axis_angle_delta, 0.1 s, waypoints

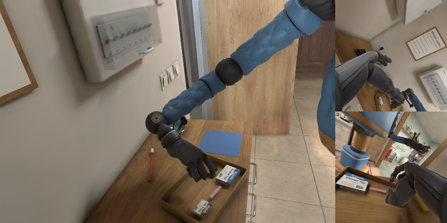R 394 -303 950, -18 29 -94, -15 94 32, 9, tips 17 29 107, 25 64 109, 6 44 75, -13 40 67. L 426 48 1152, 1 -99 11, -99 1 13, 96, tips 17 13 122, 29 -106 124, 6 -107 125, -18 -107 121. Camera 642 152 1436, -31 -84 -44, -90 41 -15

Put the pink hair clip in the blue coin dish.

right position: -0.9 0.4 -1.0; rotation: 0.15 -0.99 0.04 0.2; gripper: 0.9; thumb: 0.0 0.1 -0.1; index: 0.1 0.0 0.0; middle: 0.0 0.0 0.0; ring: 0.0 0.0 0.0
left position: 0.0 0.0 0.0; rotation: -0.79 -0.60 0.15 0.1
